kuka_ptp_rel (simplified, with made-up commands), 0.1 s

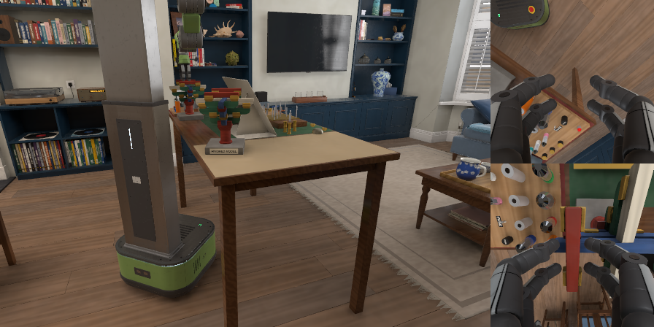R joints -38 29 45 32 130 134 -55, 524 143 1060, 0 0 -100, -74 -67 0, 31, tips 19 -23 147, 18 23 147, -18 23 147, -18 -23 146. L joints 28 -21 81 50 125 142 -3, 438 390 1030, 0 0 -100, 16 99 0, 43, tips 18 29 147, 18 -30 147, -18 -29 147, -18 29 147. Torso joints 837. Base. Camera -1154 -934 1158, 88 35 -33, 37 -93 -1

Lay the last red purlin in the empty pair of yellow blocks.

R: PTP_REL {A1 0.00, A2 0.25, A3 1.45, A4 -0.82, A5 -1.14, A6 1.61, A7 -1.14}
R: GRIP(30.9)
L: GRIP(42.8)
